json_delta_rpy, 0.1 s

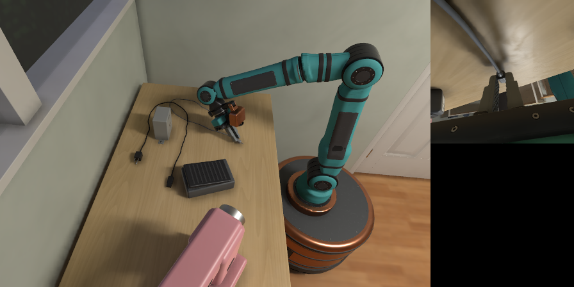R 512 -13 26, -57 40 -72, -58 -81 0, 13. Base. Camera 624 782 879, -2 -66 -75, -100 -4 6

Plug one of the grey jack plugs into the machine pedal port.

{"arm": {"position": {"x": -1.5, "y": 9.2, "z": 13.3}, "rotation": {"roll": -1.8, "pitch": -2.7, "yaw": -1.9}, "grip": 0.00}}
